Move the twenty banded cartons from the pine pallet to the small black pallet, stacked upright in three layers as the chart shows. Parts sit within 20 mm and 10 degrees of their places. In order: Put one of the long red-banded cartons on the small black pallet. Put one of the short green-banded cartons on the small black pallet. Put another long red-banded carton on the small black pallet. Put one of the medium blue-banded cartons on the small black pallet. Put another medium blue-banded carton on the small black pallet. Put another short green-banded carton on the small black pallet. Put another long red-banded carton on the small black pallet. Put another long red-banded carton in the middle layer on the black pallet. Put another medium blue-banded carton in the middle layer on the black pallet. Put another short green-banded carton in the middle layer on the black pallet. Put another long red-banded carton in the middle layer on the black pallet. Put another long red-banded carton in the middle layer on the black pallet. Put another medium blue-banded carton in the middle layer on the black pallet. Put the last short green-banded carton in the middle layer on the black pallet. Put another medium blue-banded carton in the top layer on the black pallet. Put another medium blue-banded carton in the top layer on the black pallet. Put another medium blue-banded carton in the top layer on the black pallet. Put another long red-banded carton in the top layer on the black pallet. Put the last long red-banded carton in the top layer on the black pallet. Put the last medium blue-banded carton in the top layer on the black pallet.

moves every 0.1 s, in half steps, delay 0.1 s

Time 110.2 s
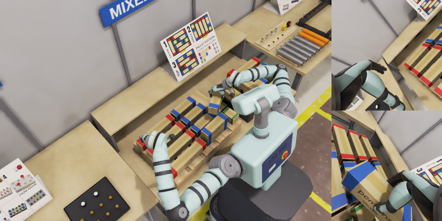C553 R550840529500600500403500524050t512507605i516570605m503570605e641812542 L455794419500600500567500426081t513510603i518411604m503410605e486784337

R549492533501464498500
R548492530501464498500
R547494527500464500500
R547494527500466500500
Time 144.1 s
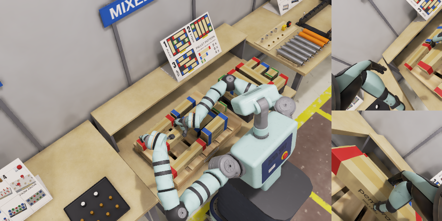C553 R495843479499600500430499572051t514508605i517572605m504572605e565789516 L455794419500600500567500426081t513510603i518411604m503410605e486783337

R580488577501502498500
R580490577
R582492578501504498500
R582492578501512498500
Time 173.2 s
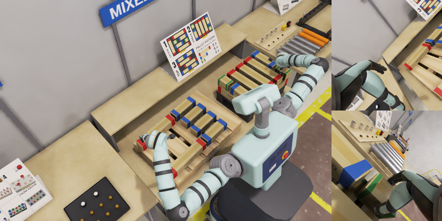C553 R666863595499600502575499566059t512505604i516577606m503577605e676781519 L455794419500600500567500426081t513510603i518411604m503410605e486783337

R481456497500498500500t501492500i501507500m500505500
R461450494500492500500t501497500i501502500m500501500
R429462490500484500500i501497500m500498500
R404478486500478500500i501496500m500496500
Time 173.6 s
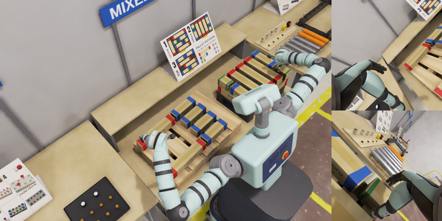C553 R659855595499600502572499569071t513498604i517583606m503582605e676780518 L455794419500600500567500426081t513510603i518411604m503410605e486783337

R393490486500474500500t500501500i500496500
R392496485500472500500
R391500482500470500500
R393500478500468500500t500501500
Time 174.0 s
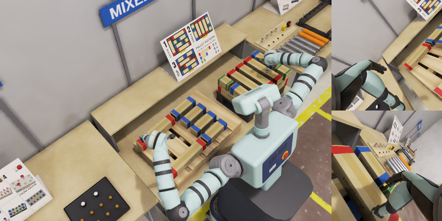C553 R632853592500600502554498584066t513500604i517578606m503578605e672782523 L455794419500600500567500426081t513510603i518411604m503410605e486783337

R393500477499466502500
R394500475500464500500
R394500475500462500500e458508531
R395500473497462501500
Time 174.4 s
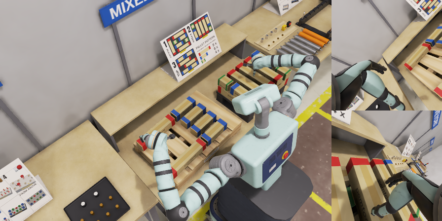C553 R611854588500600502533498595065t513500604i517578606m503578605e664785530 L455794419500600500567500426081t513510603i518411604m503410605e486783337

R398498472500462500500
R401500469500464500500
R400500467499464502500
R400500467499462502500
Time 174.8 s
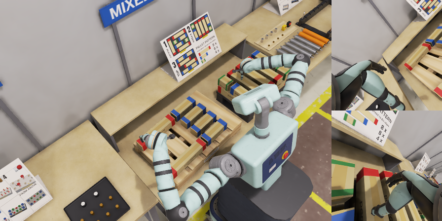C553 R585855581500600501501499600065t513500604i517578606m503578605e654788536 L455794419500600500567500426081t513510603i518411604m503410605e486783337

R401500465500462500500e441512525
R400500462500462500500e436510522
R399500461499464502500
R400498460499464502500
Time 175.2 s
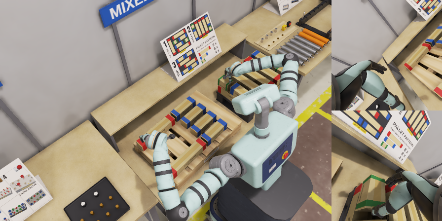C553 R565855575500600501475499597065t513500604i517578606m503578605e640790542 L455794419500600500567500426081t513510603i518411604m503410605e486783337

R401498456500464500500
R402500454500466500500
R402500454499468502500
R403500452499470502500e420514501
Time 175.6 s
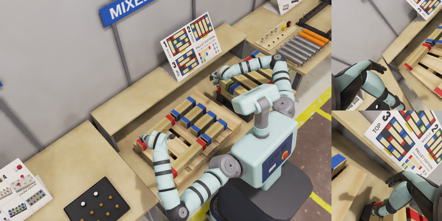C553 R542856566501600500451500587065t513501604i517578606m503578605e625794544 L455794419500600500567500426081t513510603i518411604m503410605e486783337

R404500451499472502500e419512496
R404500451499476502500e418516491
R405502449501482503500e414518485
R408502446501486503500
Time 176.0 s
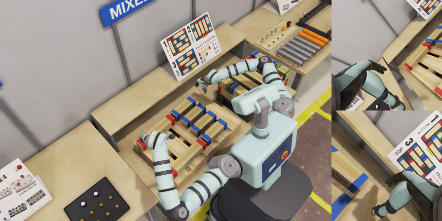C553 R519856555501600500434501575065t513501604i517578606m503578605e606797543 L455794419500600500567500426081t513510603i518411604m503410605e486783337

R411510445
R415522447
R432538458
R454548471
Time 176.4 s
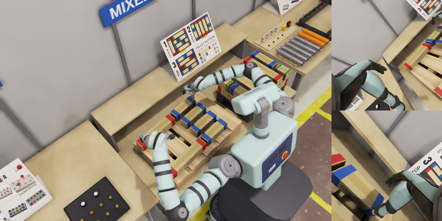C553 R499861544500600500431501572065t513501604i517578606m503578605e587802536 L455794419500600500567500426081t513510603i518411604m503410605e486783337

R477546484
R494538495
R503520499
hold
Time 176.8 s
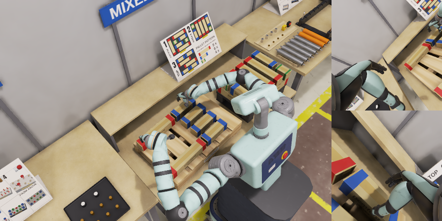C553 R494870541500600500431500572065t513501604i517578606m503578605e583808533 L455794419500600500567500426081t513510603i518411604m503410605e486783337

hold
hold
R502498501
Rt500498500i500502500m500503500
R504506500t500496501i500504500m500504500
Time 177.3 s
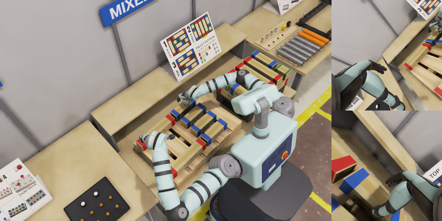C553 R494871541500600500431500572065t513500604i517578606m503578605e583808533 L455794419500600500567500426081t513510603i518411604m503410605e486783337

R504516500500498500500
R504526502t500497500
R504534502e493516492
R504530500
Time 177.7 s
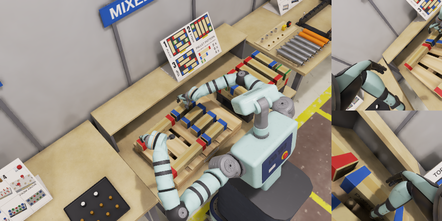C553 R494877541500600500430500572073t513496605i517582606m503582605e583811532 L455794419500600500567500426081t513510603i518411604m503410605e486783337

R504520500
R503508499
R503500499
hold
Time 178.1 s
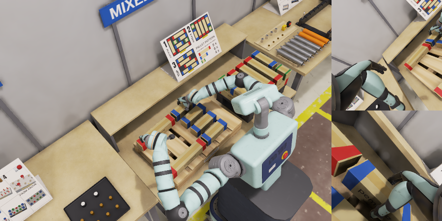C553 R494880541500600500430500572074t513496604i517582606m503582605e582813532 L455794419500600500567500426081t513510603i518411604m503410605e486783337

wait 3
R504496500
R505496503
hold
R503498499
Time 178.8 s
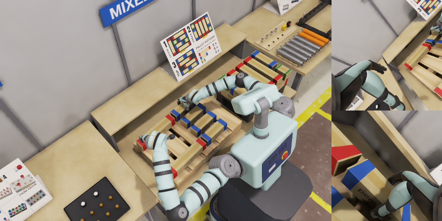C553 R495880541500600500430500572074t513496604i517582606m503582605e583813532 L455794419500600500567500426081t513510603i518411604m503410605e486783337

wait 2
Rt500506500i500496500m500495500
Rt500511500i500490500m500489500
Rt500512500i500490500m500488500
Rt500511500i500490500m500488500
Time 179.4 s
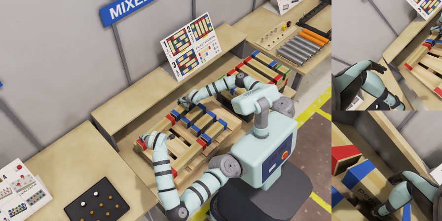C553 R495880541500600500430500572060t513503605i517576606m503575605e583813532 L455794419500600500567500426081t513510603i518411604m503410605e486783337

Ri500490500m500501500
Rt500508500i500497500m500498499
Rt501526497i500488499m501492498
Rt503540490i500477496m501485497
R503486499t504543487i500473495m501484497
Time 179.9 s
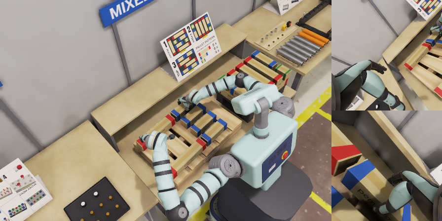C553 R495880541500600500430500572051t513508605i518572606m503572605e583813532 L455794419500600500567500426081t513510603i518411604m503410605e486783337

R503470499t504543486i499472494m500483496
R504444502m500482497
R507414504i499471494
R516398508
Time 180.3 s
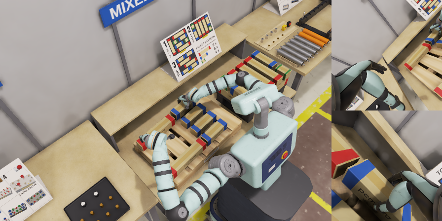C553 R495872541500600500430500572050t513509605i517572606m503572605e584807534 L454794419500600500567500426081t513510603i518411604m503410605e486783337

R525392517
R540400528e541440520
R558414540
R575436552
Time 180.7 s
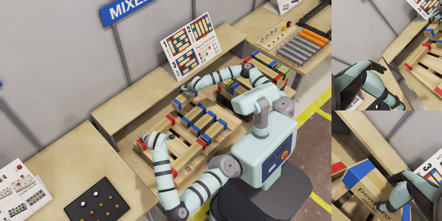C553 R501851546499600500430499572050t514509605i518572606m503572606e595794539 L455794419500600500567500426081t513510603i518411604m503410605e486783337

R584460561499502497500
R591476565
R593484565500502500500
R593488565
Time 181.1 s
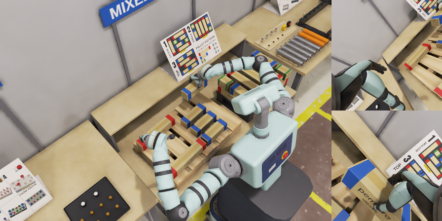C553 R520843559500600500431500572050t514509605i518572606m503572606e614791543 L455794419500600500567500426081t513510603i518411604m503410605e486783337

R593490565
R593488566
R593488565500502500500
R591488565500504500500e564488491
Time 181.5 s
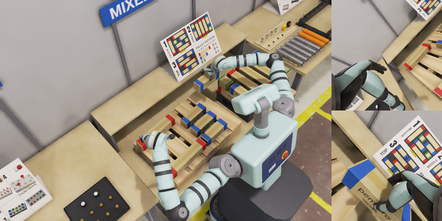C553 R540842573499600500431500573050t514509605i518572606m503572606e633791543 L455794419500600500567500426081t513510603i518411604m503410605e486783337

R591488565
R591488565
R590488562499502497500
R589488564
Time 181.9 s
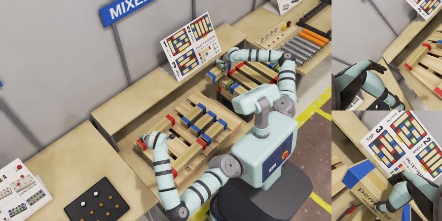C553 R561840588500600500433500574050t514509605i518572606m503572606e646789540 L455794419500600500567500426081t513510603i518411604m503410605e486783337

R589488564500502500500
R589488564502504501500
R592488563
R592488563
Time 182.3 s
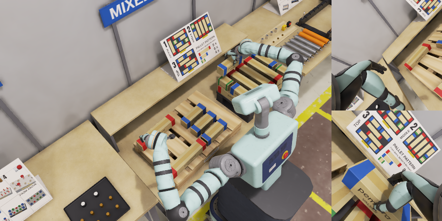C553 R581839602500600500434500575050t514509605i518572606m503572606e654789537 L455794419500600500567500426081t513510603i518411604m503410605e486783337

R589488564
R589488564501502498500
R590490562
R585494559
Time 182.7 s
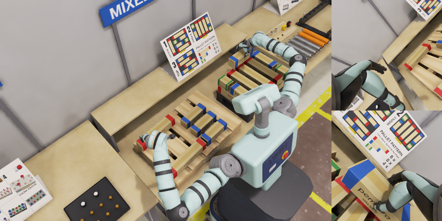C553 R601837616500600500435500576050t514509605i518572606m503572606e655791537 L455794419500600500567500426081t513510603i518411604m503410605e486783337

R576504555
R560514541
R536522522
R515516510
